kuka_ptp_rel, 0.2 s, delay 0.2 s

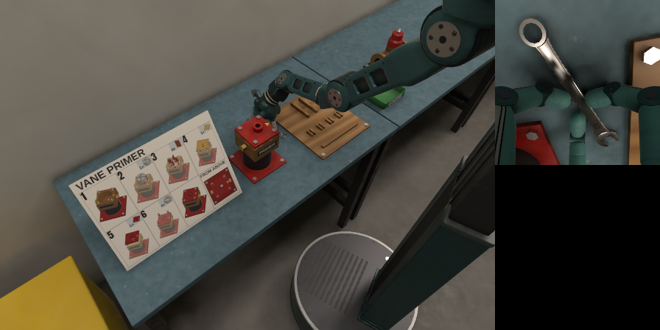R joints 24 31 40 41 -53 105, 543 -142 -10, 0 0 -100, -86 -51 0, 19, tips 0 -18 136, 16 9 137, -15 9 136. Torso joints 789. Base. Camera 96 670 950, 34 -52 -78, -85 -53 -2

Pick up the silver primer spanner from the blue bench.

PTP_REL {A1 -0.01, A2 0.11, A3 -0.24, A4 0.05, A5 0.09, A6 -0.08}
GRIP(2.9)
